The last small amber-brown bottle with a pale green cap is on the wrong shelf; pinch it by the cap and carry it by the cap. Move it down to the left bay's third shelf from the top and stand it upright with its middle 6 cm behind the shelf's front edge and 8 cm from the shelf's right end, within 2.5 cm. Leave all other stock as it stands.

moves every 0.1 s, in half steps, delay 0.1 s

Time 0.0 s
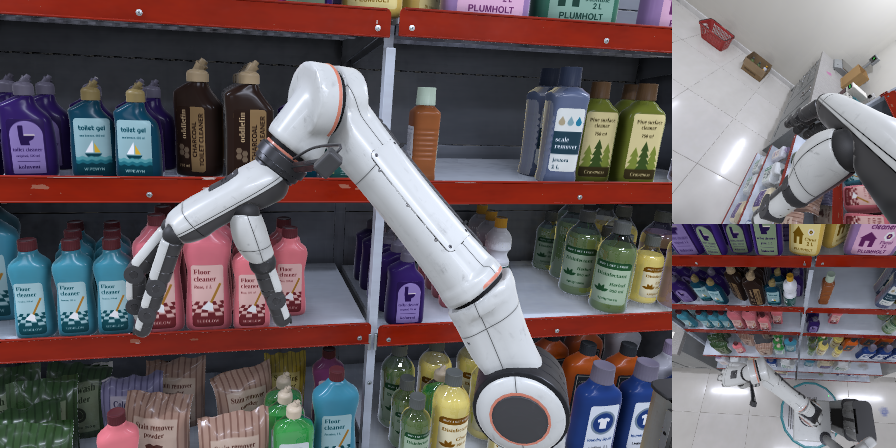C515 R470568394501600500402501481136t521485675i530648677m506649678r482650673l460647646e563584384

hold
Ri499500500m500498500
Ri497500500m500473498r500485502l500497502
Ri494500500m501437479r501441491l502469509
Ri493500499m502423446r502417458l509424494
Rm503446439r503431425l510414454
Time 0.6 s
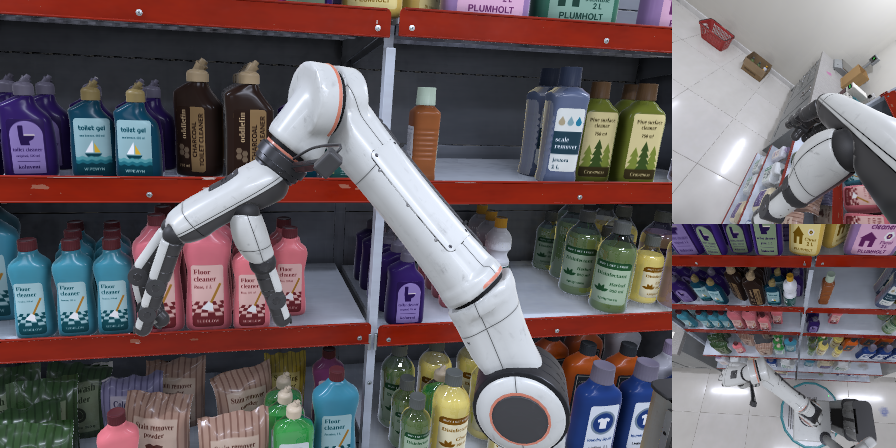C515 R470568394501600500402501481127t521485675i527648677m506616673r482625674l461638650e563584384

Rm502478458r502469435l506446436
Rl501487452
R500500500m500499491r501500492l499502479
Rm500500493r501500497l501500495
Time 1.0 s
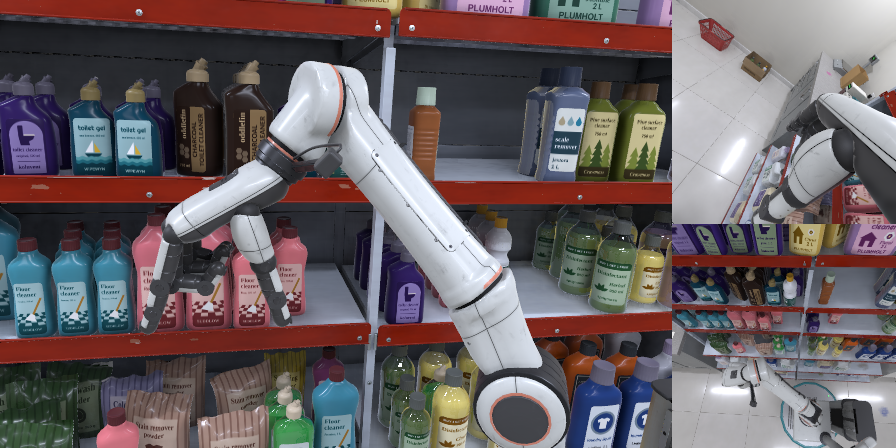C515 R470568394501600500402501481097t521484675i522643678m509562612r485557597l469554593e563584384

R500496500l501500497e500496500
R503484501l501500497e500484500
R503468501l501501498e500470500
R500456500l501501498e496462502
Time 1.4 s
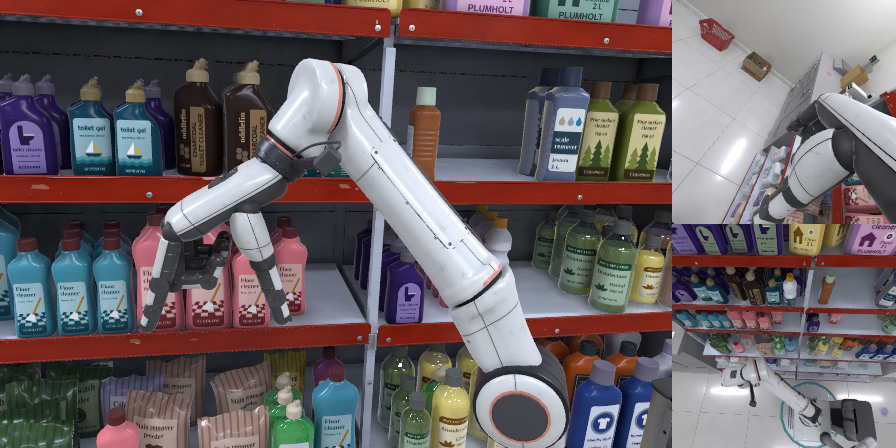C515 R470567394501600500402501481097t521484675i522643678m509562605r486557594l469555586e562583384

R500448500e485460506
R502446499e481462507
R502454499e492462502
R500460500e500460500
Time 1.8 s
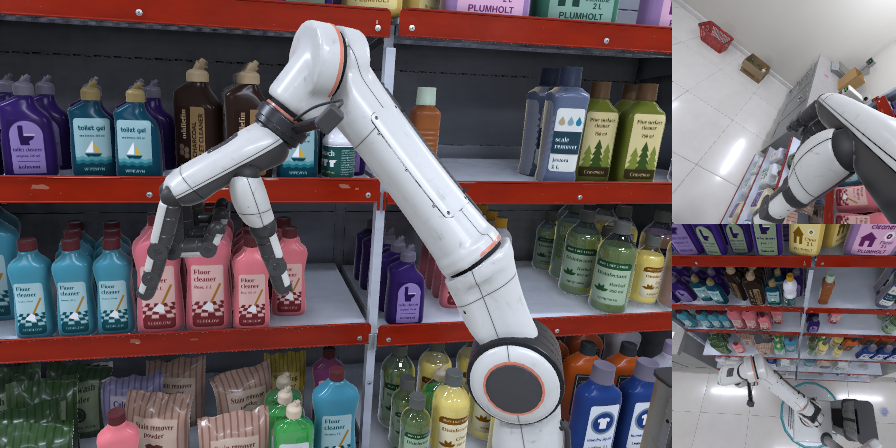C515 R470556394501600500402501481097t521484675i522643678m509562605r486557594l470556584e560574385

R501462502e504458498
R501460502e502458499
R502460499e502460499
R502460499e502460499
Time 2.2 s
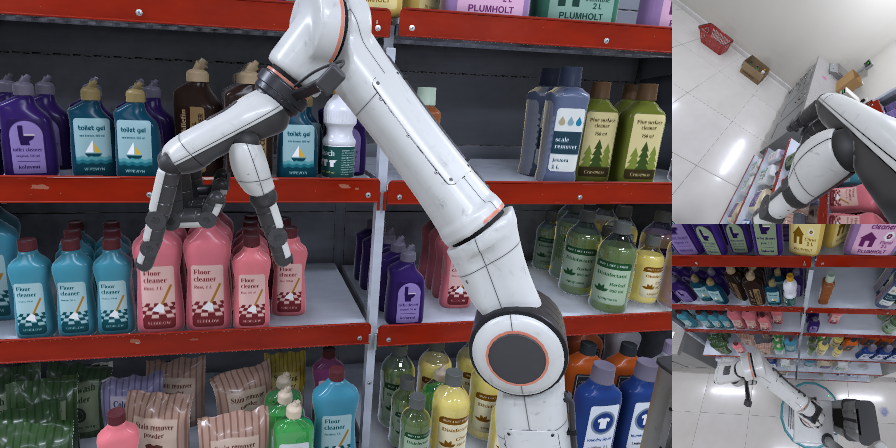C515 R470547394501600500402501481097t521484675i522643678m509562605r486557594l470556584e560565385

R503460501e504460498
R501466502e513456495
R500480500e520464492
hold
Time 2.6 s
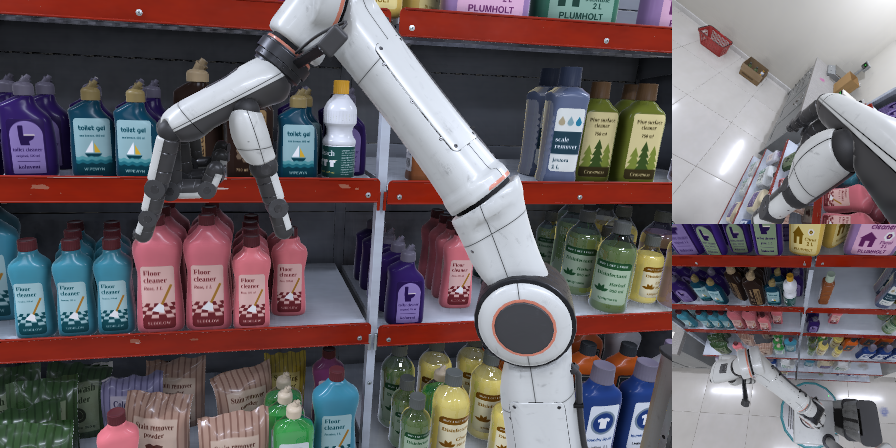C515 R470539394501600500402501481097t521484675i522643678m509562605r486557594l470556584e561556385

hold
hold
hold
R506498515499508503500t500502501i499500500
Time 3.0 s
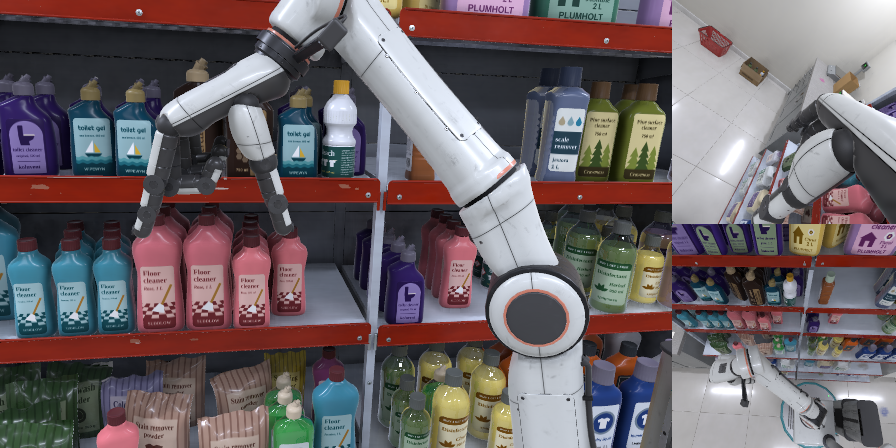C515 R470538394501600500402501481097t521484675i522643678m509562605r486557594l470556584e563554384

R511496530496516506500t500507501i500494500
R517492543496524509500t500511501i500490500
R519492553497532511500t500514501i500489500
R521492559496534513500i500490500
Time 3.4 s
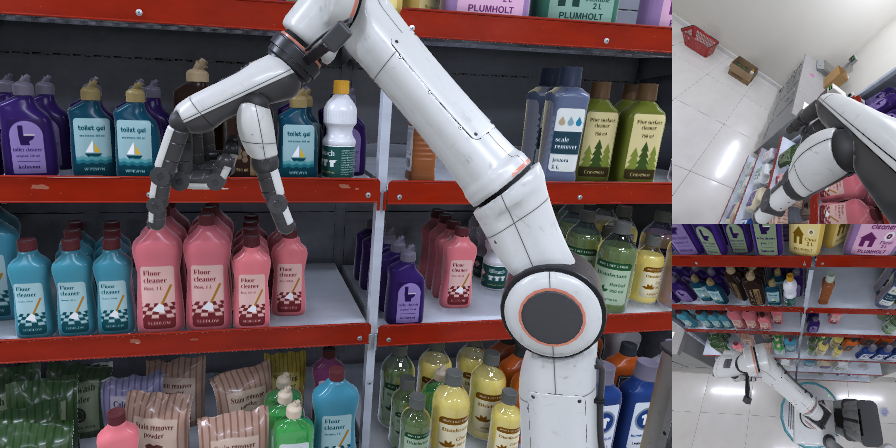C515 R472538400497600498400497492088t521490676i522636678m509562605r486557594l470556584e568553383

R524492560496534513500i500489500
R523492558497534511500t500503498i500490499
R522492556497534511500t500508500i500490500
R525492557497536513500t500511500i500488500
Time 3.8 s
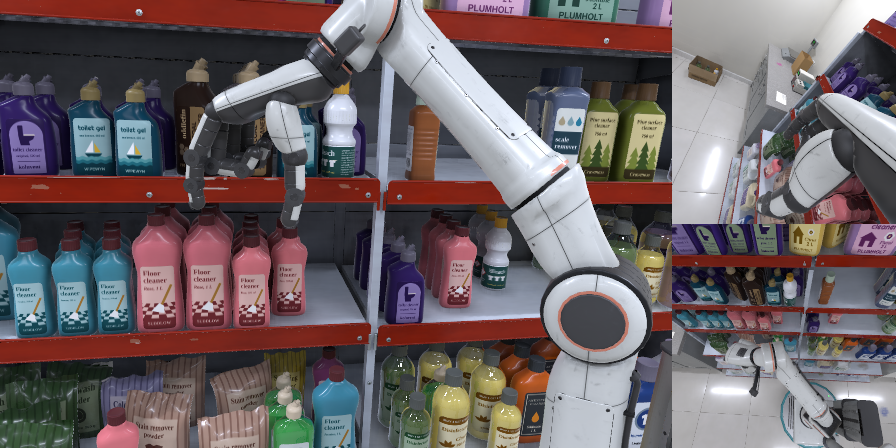C515 R476536413488599496402489518070t522501677i522622678m509562605r486557594l470556584e578552379

R527490556497534513500t500511500i500495500
R526490554497534511500t500510500i500495500
R526490554497536511500t500510500
R527490553497534511500t500501500i500496500
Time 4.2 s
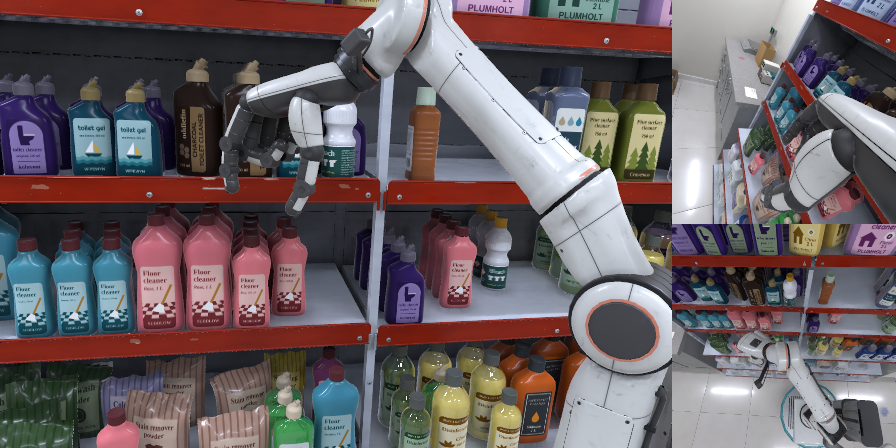C515 R481534425477597496412481543052t522514677i522613678m509562605r486557594l470556584e584553374

R529490552497534513500t500508499i501488499m500500497r500501497l500500498
R529490552497534513500t500502500i499500500m500500501r499500500l500499500
R530488550497534513500i500501500m500500501r500500501l500500501
R532488549497534511500t499500500i499506500r500500502
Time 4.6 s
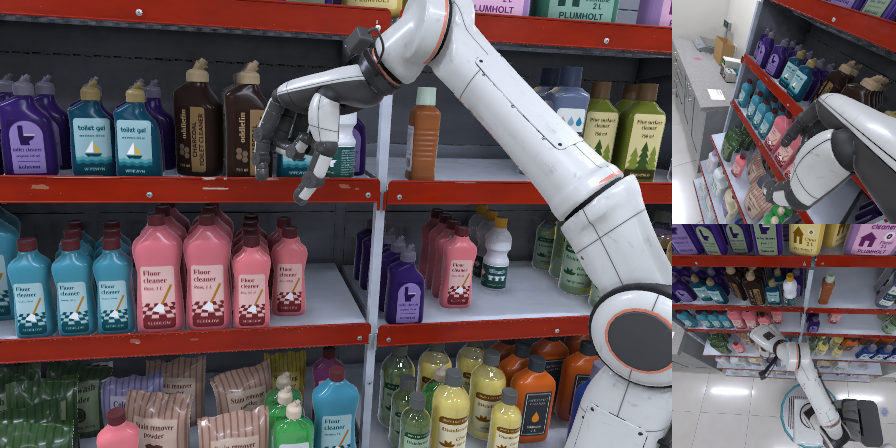C515 R486532437468595499428476565040t522522676i522604678m509562604r486557592l470556583e587553369

R534488548497536513500
R534488548497536513500t500501500
R535488545497534513500
R535488547497534513500
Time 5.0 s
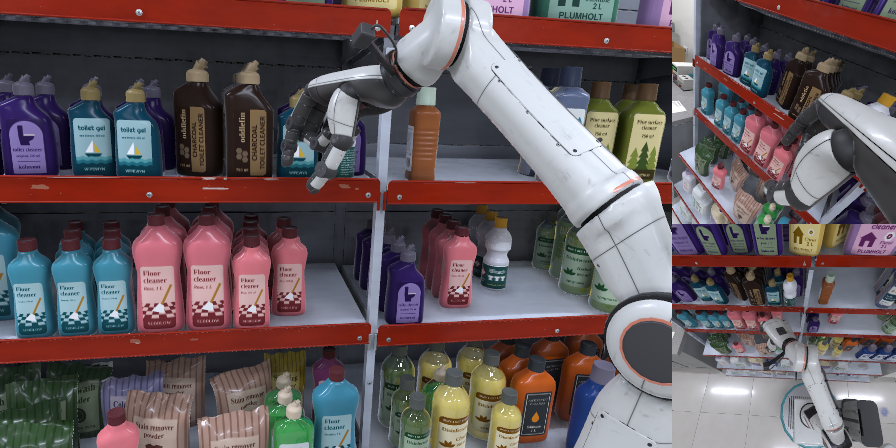C515 R493529448459591505450473582043t521522677i521610678m509562606r486557594l470556585e590554365

R536486544497532513500
R537486546498534514500
R538486543498534514500
R539486541498534514500
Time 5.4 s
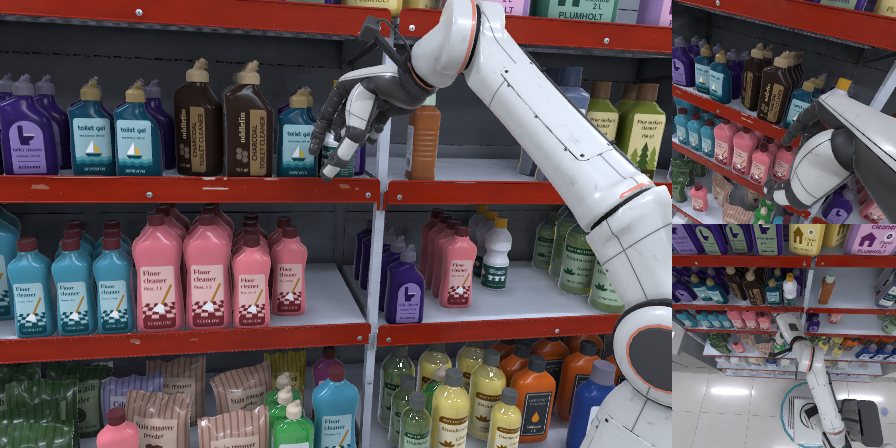C515 R501526459451586514476471593043t521522677i521610678m509562606r486557594l470556585e590555362

R541484540500534513500
R541484540500532513500
R542484537498532514500
R542484537499534516500
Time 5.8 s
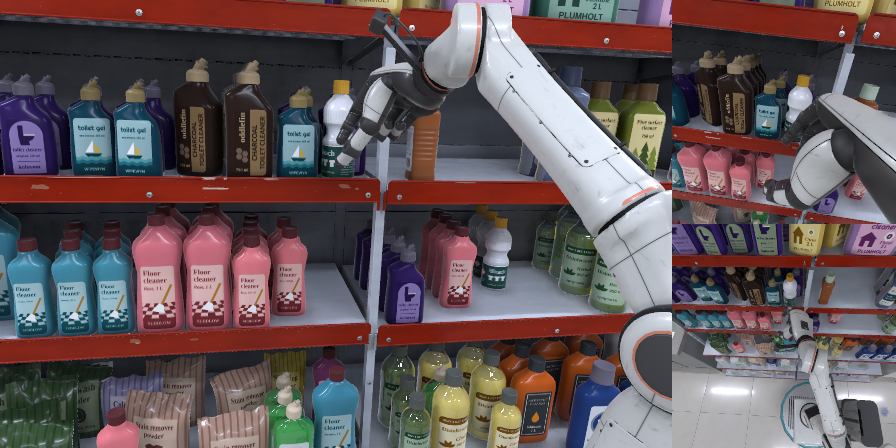C515 R510523468446580526502471596043t521522677i521610678m509562606r486557594l470556585e591555360

R543482536501534515500
R545482535501532515500
R547482534502532517500
R546482533502532517500
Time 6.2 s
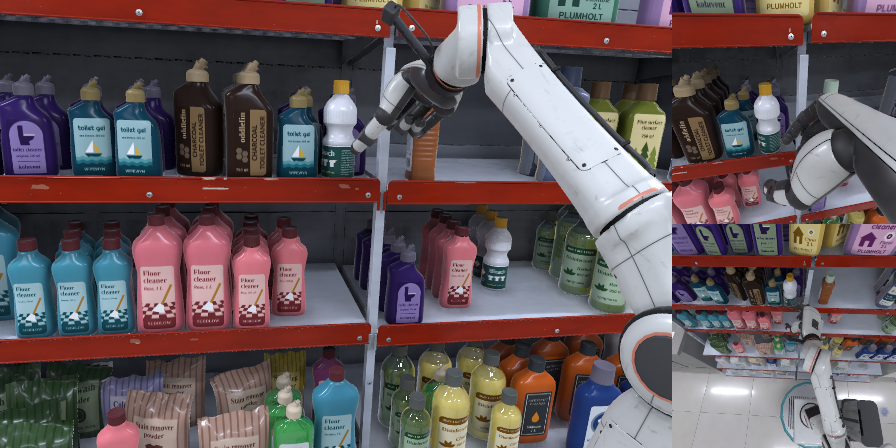C515 R520519477444573539529474592043t521522677i521610678m509562606r486557594l470556585e590555359

R548482532502534517500
R547482530502532517500
R549482529503532519500
R550480528505532518500
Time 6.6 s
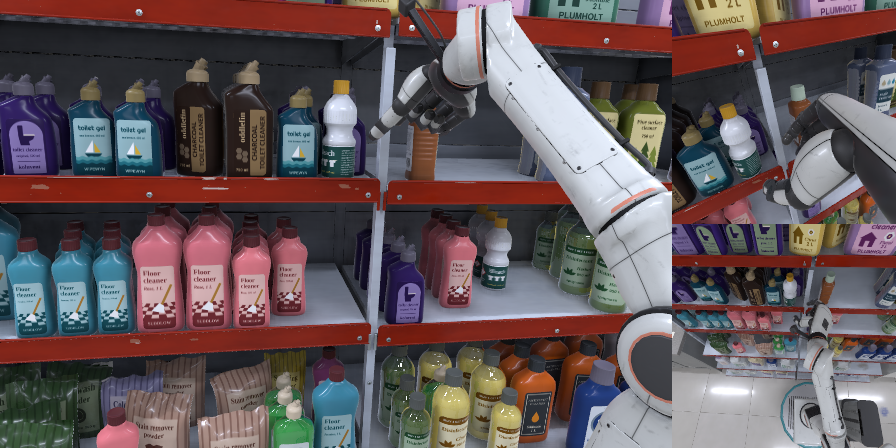C515 R530514485445565553554479582043t521522677i521610678m509562606r486557594l470556585e590555359

R550480528505532518500
R550480526505532518500
R551480525506532517500
R552478523507532519500
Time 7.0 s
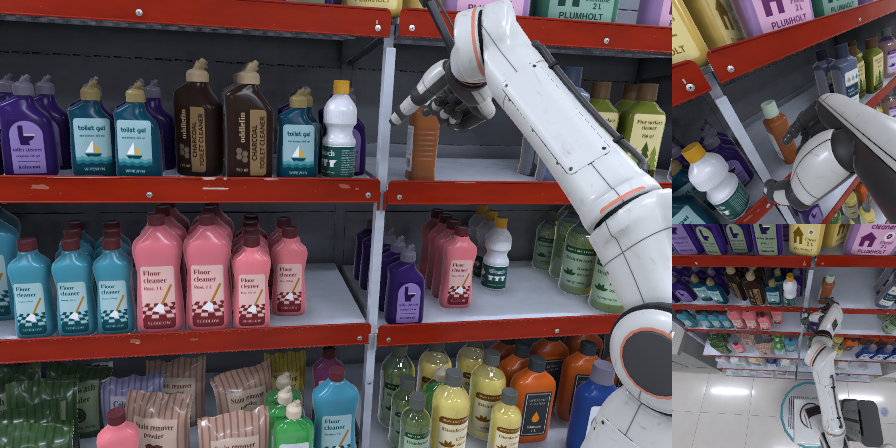C515 R542509492450555567574486566043t521522677i521610678m509562606r486557594l470556585e588555360

R551478521507530519500
R551478521509530518500
R551478521509530518500
R541484515507524514500
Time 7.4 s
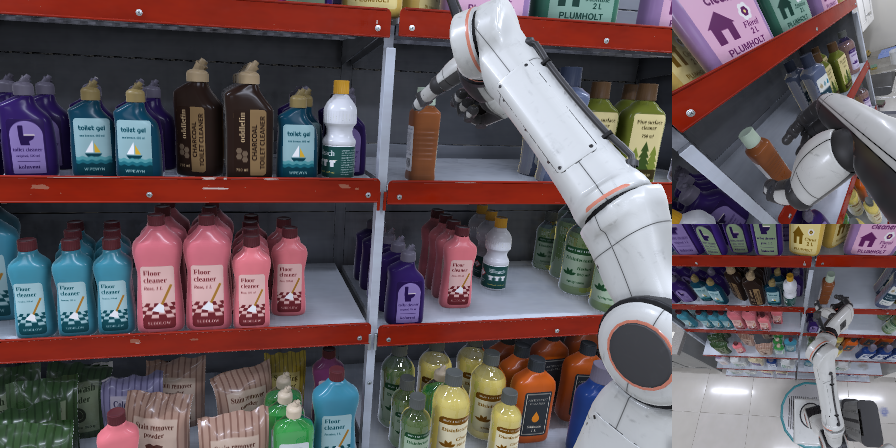C515 R555504497460544581588494547043t521522677i521610678m509562606r486557594l470556585e586554362

R529488512505516511500
R514492506503510505500
hold
R497500499
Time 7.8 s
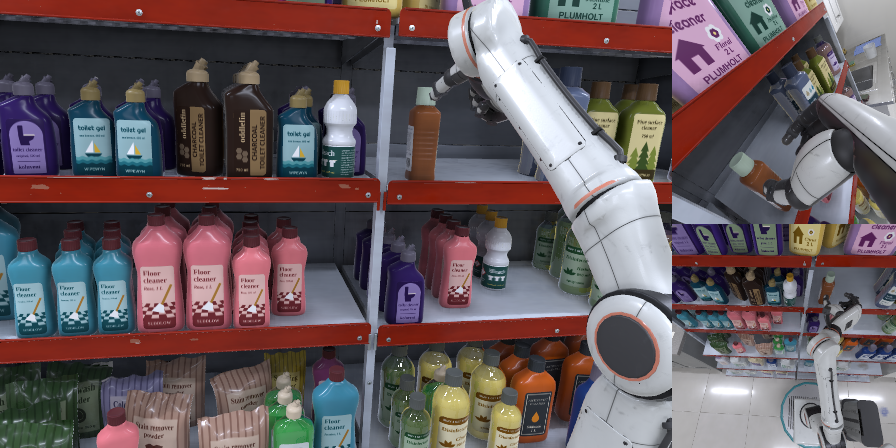C515 R562500500467537587594500535043t521522677i521610678m509562606r486557594l470556585e585554364

hold
hold
hold
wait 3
R490500521500498500500
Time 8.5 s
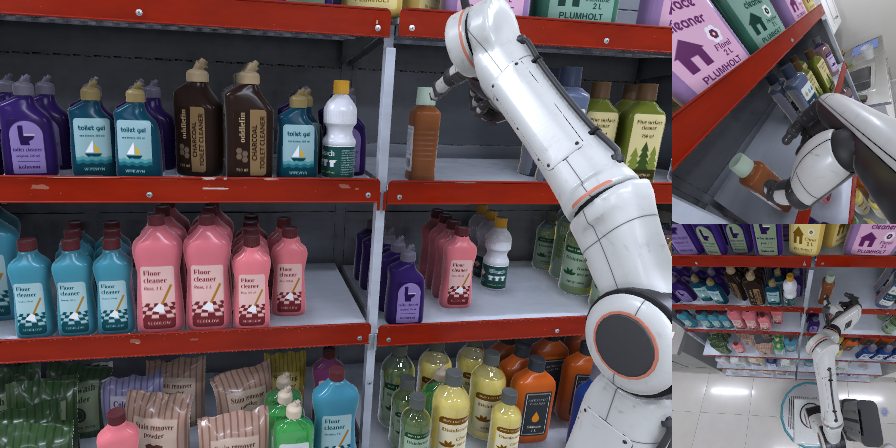C515 R562501500468537587594500535043t521522677i521610678m509562606r486557594l470556585e585554365

R482500543500494500500
R477502561499492498500
R477498564500494500500
R477498559500496500500
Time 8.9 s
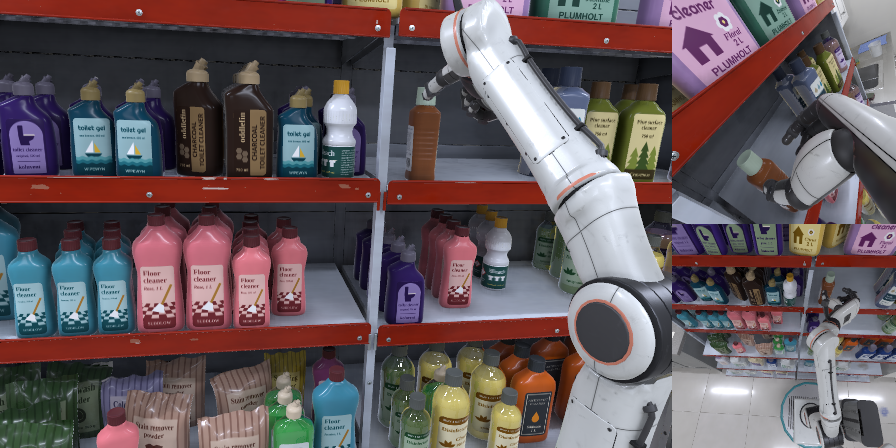C515 R559501508465538585592500538043t521522677i521610678m509562606r486557594l470556585e581553371

R479500551502496499500
R483500540
R483500533503500501500
R484500531
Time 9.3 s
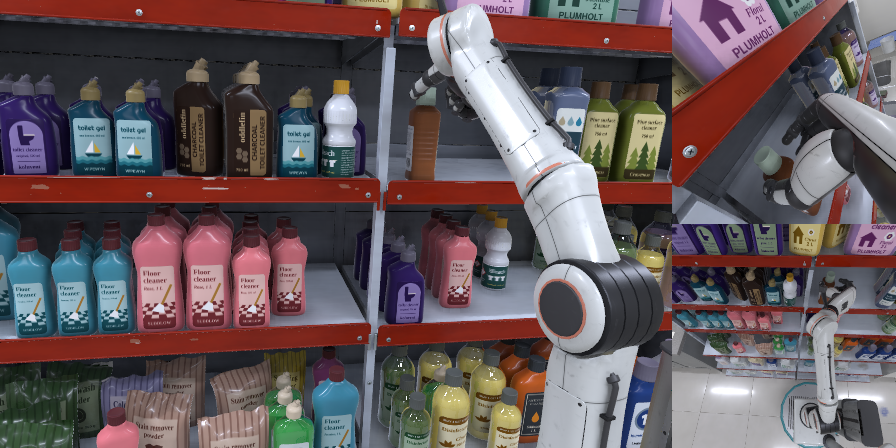C515 R554501520462539584591500541043t521522677i521610678m509562606r486557594l470556585e577552381

R487500527
R492500515
hold
hold
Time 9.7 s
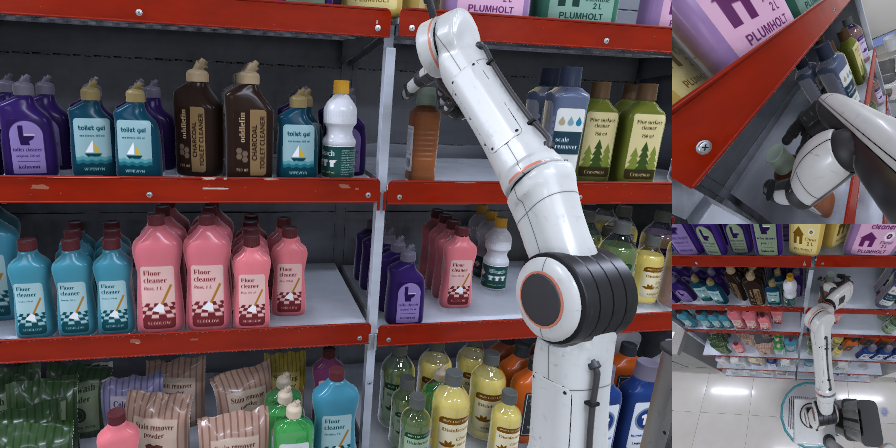C515 R551502526463538585591500540043t521522677i521610678m509562606r486557594l470556585e574553387

hold
hold
hold
Rt500506500i500496500
hold
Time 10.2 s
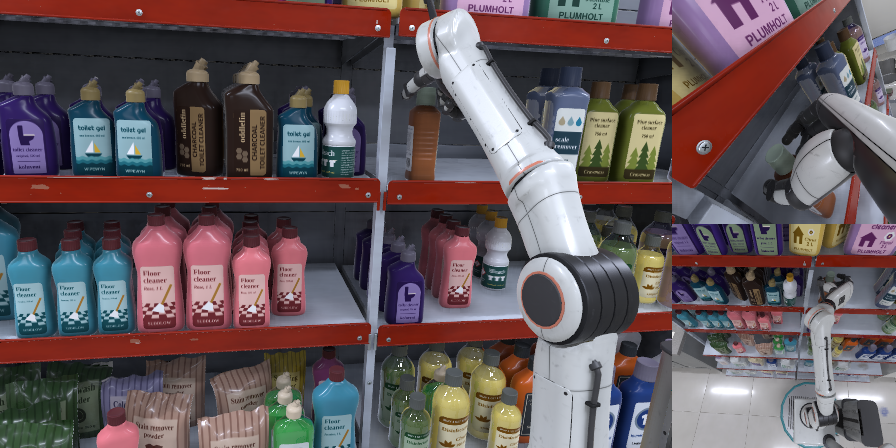C515 R552501526463538585591500540042t521523677i521610678m509562606r486557594l470556585e575553386

Rt500506500i500496500
Rt500505500i500496500
Rt500505500i500496500
Rt500505500i500496500
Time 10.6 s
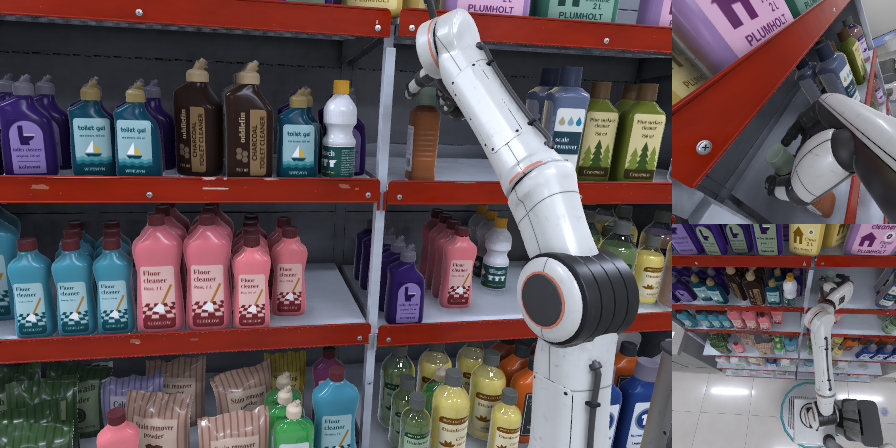C515 R552501526463538585591500540032t522530677i521605678m509562605r486557594l470556585e575553386

Rt500504500i500496500
Rt500504500i500496500
Rt500504500i500496500
Rt500504500i500496500
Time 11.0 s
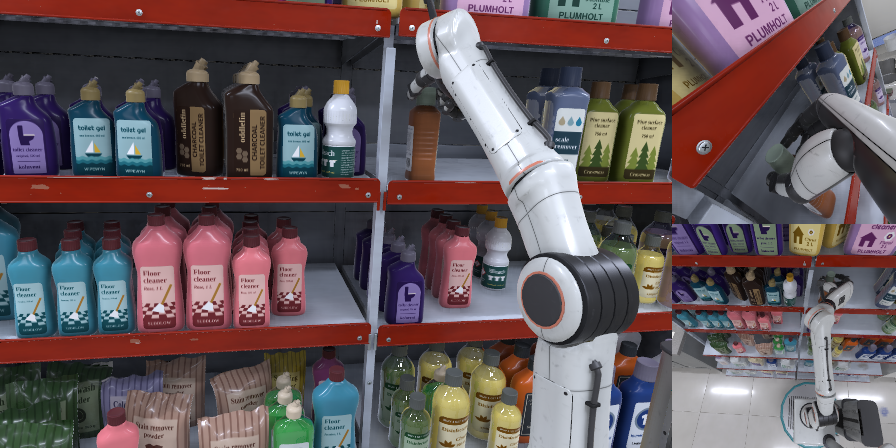C515 R552501526463538585591500540025t521535677i522601678m509562605r486557594l470556585e575553386

Rt500504500i500496500
Rt500504500i500501500
Rt500505500
Rt500505500
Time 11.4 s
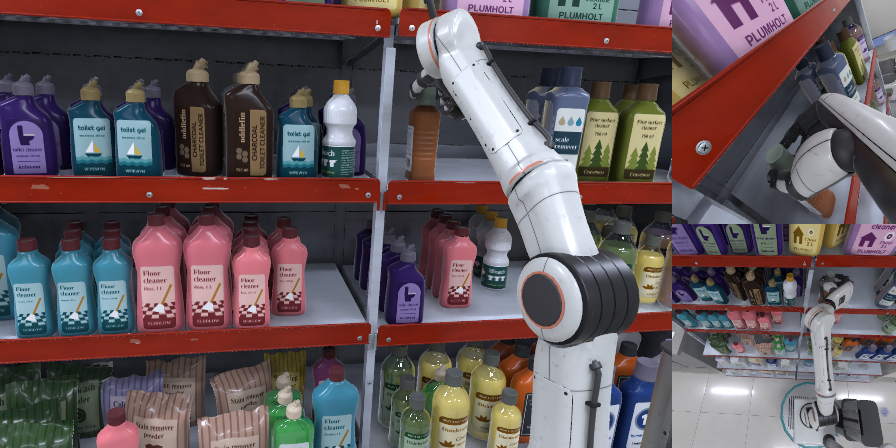C515 R552501526463538585591500540020t522540677i522600678m509562605r486557594l470556585e575553386

Rt500500499
Rt500508497i500491498m500500498r500500498l500500498
Rt501517495i501481496m500499495r500500496l501500496
R499498498t502524493i503475494r500500496
Ri503477494m500500495r500500496l501501496
Ri503477494m500500495r500500496l501501496
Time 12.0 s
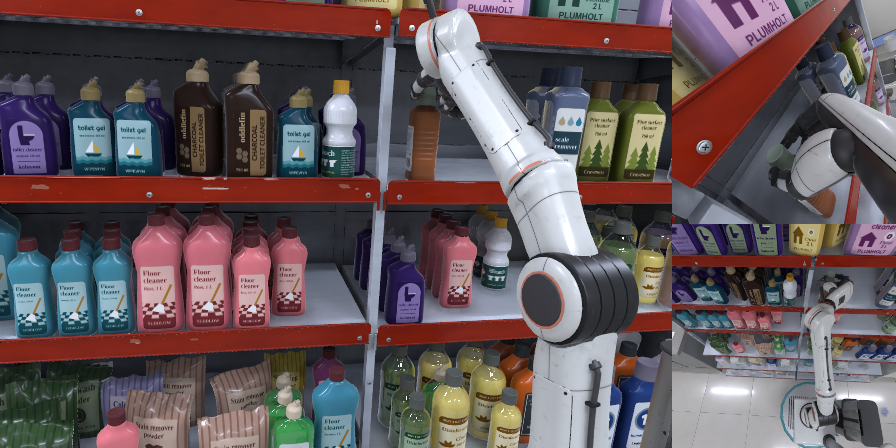C515 R551501526463538585591500540015t521543676i522598678m509561601r486557590l470556582e574553386

Rt502523493r500500496
Rm500500496r500501496l500501497
Rm500500496r499501496l500501497
hold
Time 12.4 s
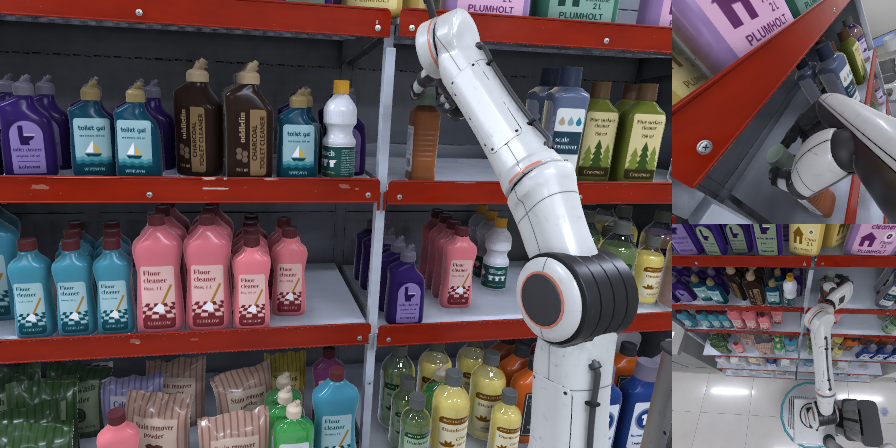C515 R551501526463538585591500540015t521543676i522598678m509561596r486557586l470557577e574553387

Rm500501496r499501496l500501497
R500498496
hold
Rm500502498r500502499l500501499
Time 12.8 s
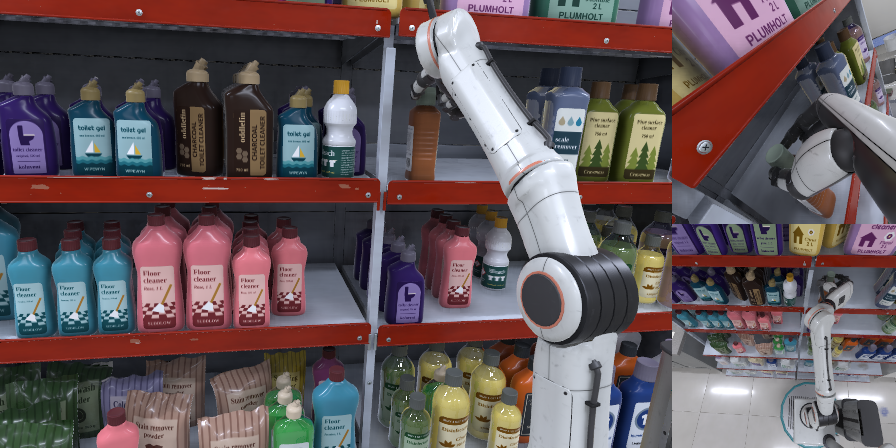C515 R551501526463538585591500540016t521543676i522598678m509562591r486558581l469559574e575553386

hold
hold
R499484498r500502499
R499470498
R500464496
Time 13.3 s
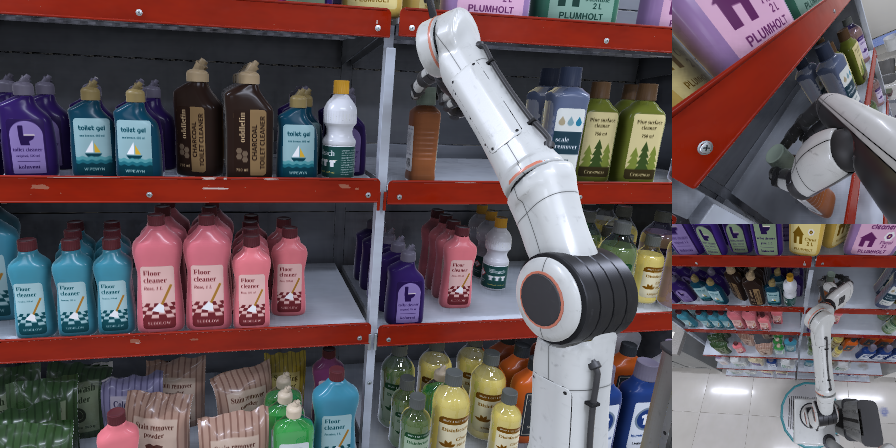C515 R551501526463538585591500540017t520543676i521598678m509564589r486560580l469560573e574553388

R502468495
R501478497
hold
hold
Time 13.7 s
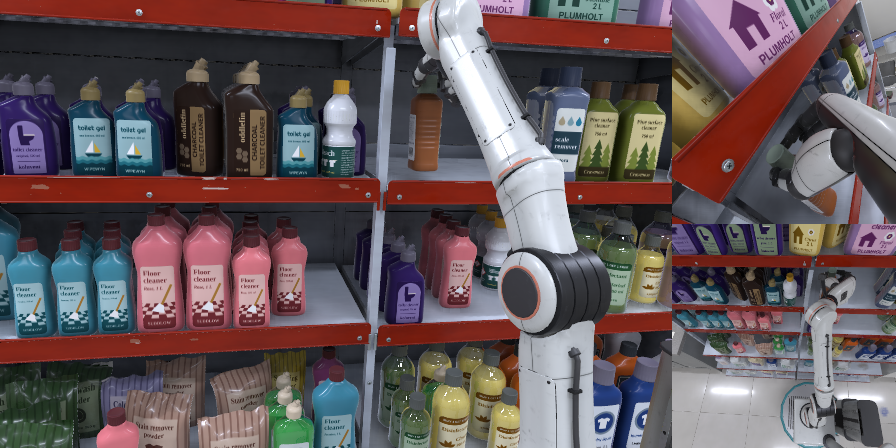C515 R552495526463538585591500540016t520544676i521598678m509564589r486561579l469560573e571554394

hold
hold
hold
R507498474
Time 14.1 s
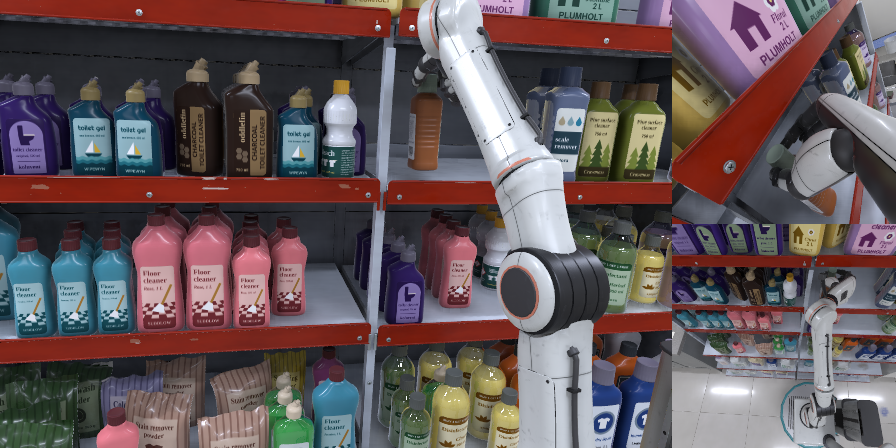C515 R552495526462538585591500540016t520544676i521598678m509564589r486561579l469560573e571554394

R516498449t505523493
R525492426
R529494416
R529498413
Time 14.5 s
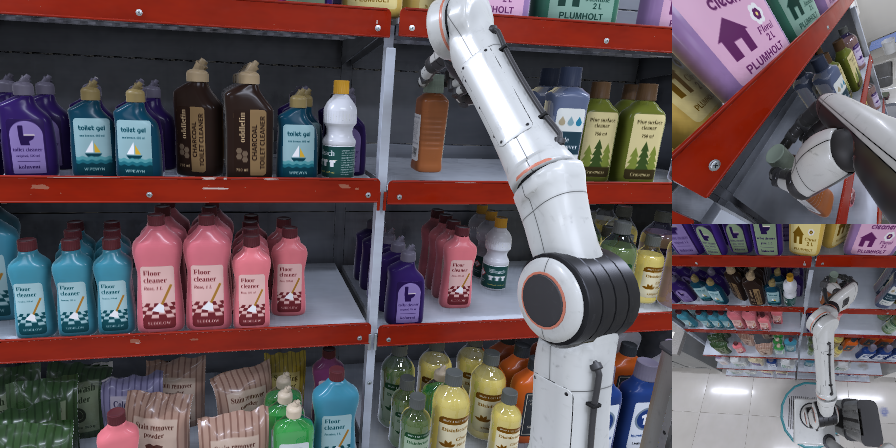C515 R555494517462537585591500540017t521543676i521598678m509564589r486561579l469560573e576552384

R523502418500502500500
R505522427500506500500
R485548440497510499500
R461570464496514500500
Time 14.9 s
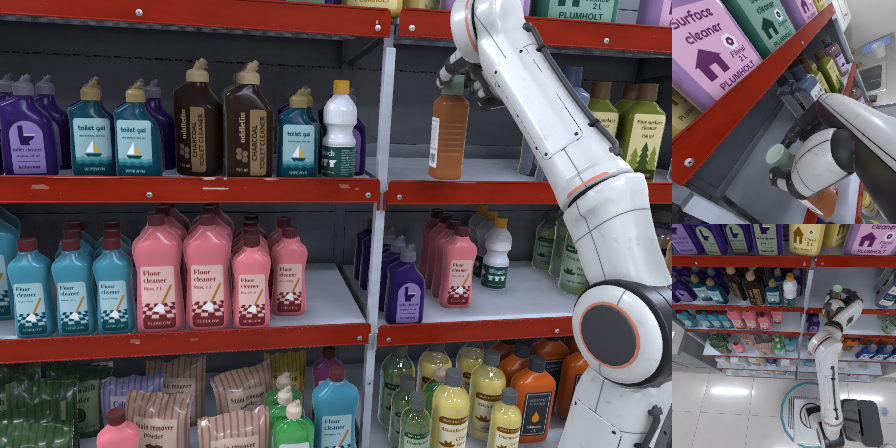C515 R559496499464536586592500539017t521543676i521598678m509564589r486561579l469560573e584553366

R444582484496518500500
R434588494497518499500
R434588494497518499500
R437586492498516501500
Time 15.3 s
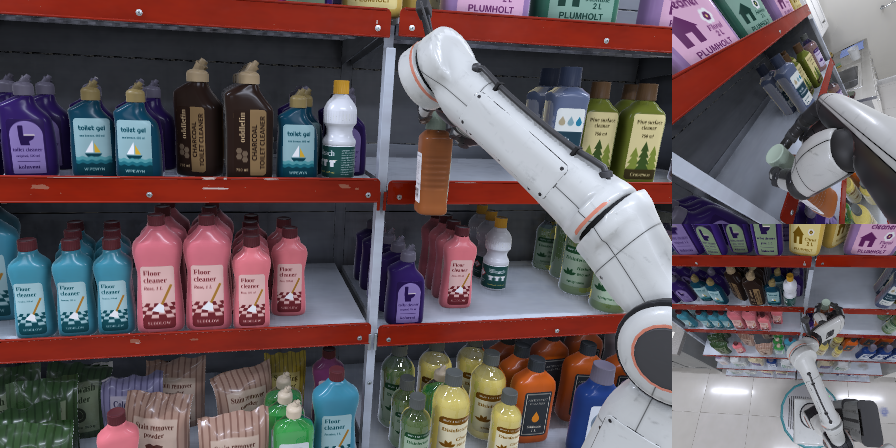C515 R550513493476536590596500526017t520543676i521598678m509564589r486561579l469560573e592555364

R436588490498516501500
R437584492497516499500
R437588492497514499500
R437588492497512499500
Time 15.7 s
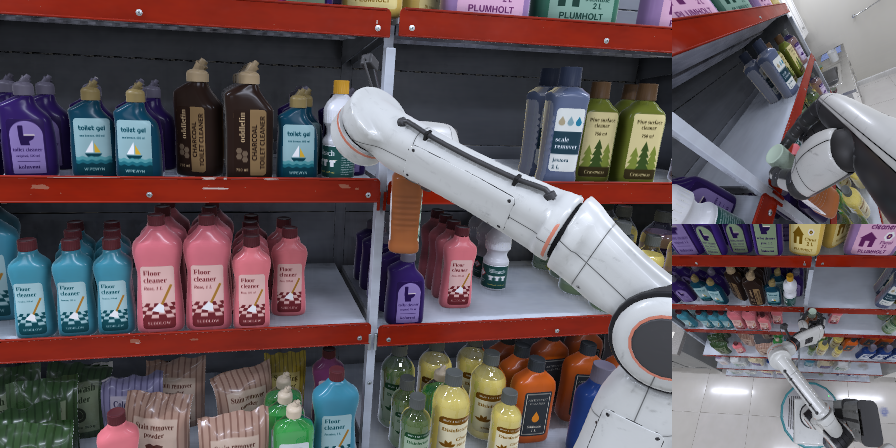C515 R537532491487536592599500514017t520543676i521598678m509564589r486561579l469560573e590554369

R439586491498512501500
R437586492498512501500
R437586492497510499500
R439588491497510499500
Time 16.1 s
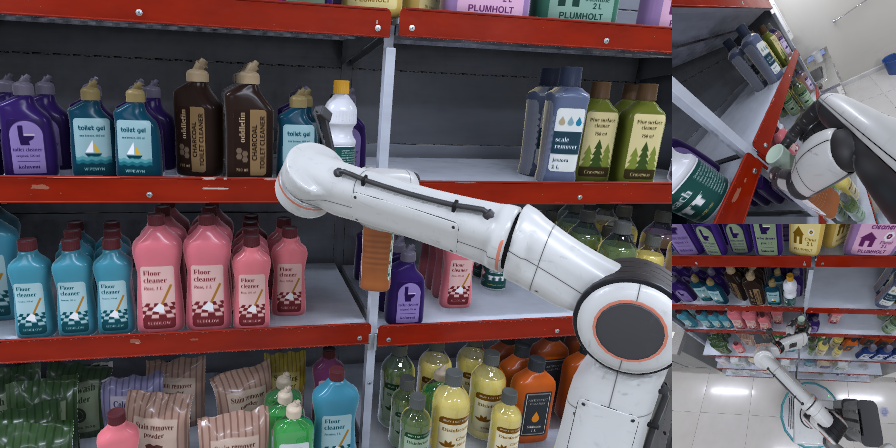C515 R525551489496536593600500504017t521543676i521598678m509564589r486561579l469560573e583552376

R441582494498510501500
R446572517498508501500
R458552540498506501500
R472528559
